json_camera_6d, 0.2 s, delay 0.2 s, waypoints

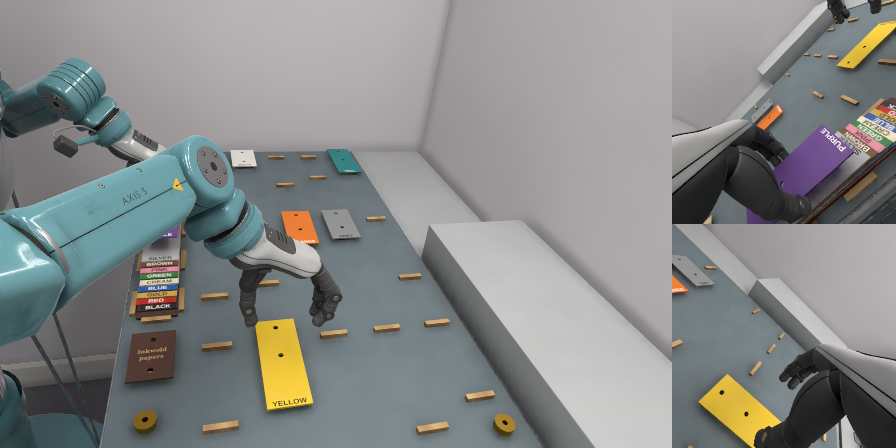R -64 111 588, -10 85 52, 97 -4 26, 65, tips 15 7 124, 21 87 126, 4 87 125. L -295 -25 800, -11 84 54, -96 4 -26, 52, tips 17 -15 125, 21 -82 126, 4 -82 126. Base. Camera 512, 10 -85 -52
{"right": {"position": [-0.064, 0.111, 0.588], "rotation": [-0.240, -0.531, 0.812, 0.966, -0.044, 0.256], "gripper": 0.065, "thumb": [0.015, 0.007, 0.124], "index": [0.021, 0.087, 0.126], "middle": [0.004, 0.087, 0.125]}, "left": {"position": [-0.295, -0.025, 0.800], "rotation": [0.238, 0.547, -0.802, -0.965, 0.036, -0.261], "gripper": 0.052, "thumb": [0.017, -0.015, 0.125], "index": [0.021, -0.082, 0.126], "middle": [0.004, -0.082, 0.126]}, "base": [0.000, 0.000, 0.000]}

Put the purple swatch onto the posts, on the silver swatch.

{"right": {"position": [-0.064, 0.111, 0.588], "rotation": [-0.240, -0.531, 0.812, 0.966, -0.044, 0.256], "gripper": 0.066, "thumb": [0.015, 0.007, 0.124], "index": [0.021, 0.087, 0.126], "middle": [0.004, 0.087, 0.125]}, "left": {"position": [-0.296, -0.022, 0.802], "rotation": [0.238, 0.547, -0.802, -0.965, 0.036, -0.261], "gripper": 0.038, "thumb": [0.017, -0.022, 0.125], "index": [0.021, -0.077, 0.126], "middle": [0.004, -0.080, 0.125]}, "base": [0.001, 0.000, 0.001]}
